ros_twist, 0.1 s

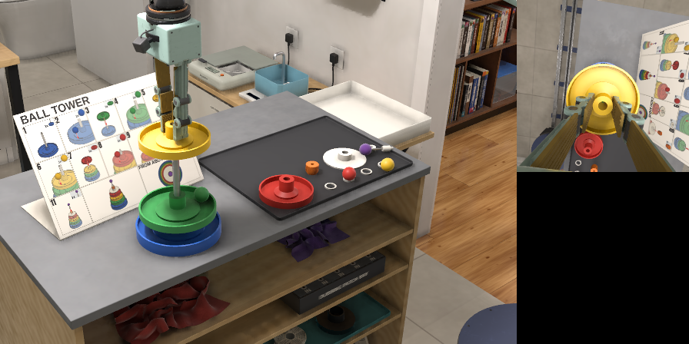R 1024 318 1143, 0 0 -100, 68 -73 0, 37. Base. Camera 732 1785 1888, 6 -86 -50, -100 -8 1

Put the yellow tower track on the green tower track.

twist: {linear: {x: 0.000, y: -0.001, z: -0.090}, angular: {x: 0.00, y: 0.00, z: 0.00}}
gripper: {position: 0.028}
cmd_vel: {linear: {x: 0.000, y: 0.000}, angular: {z: 0.00}}
